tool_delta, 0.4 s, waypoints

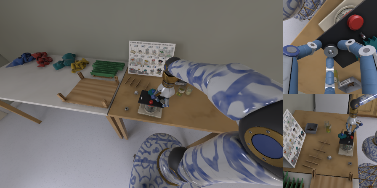R 131 478 334, 0 100 0, -12 -1 99, 37, tips 0 -27 147, 23 13 146, -23 13 147. Base. Camera 624, 0 77 64, 100 0 0

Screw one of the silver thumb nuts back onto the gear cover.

R500500501500500403499t500500500i500500500m500500500 B500500500
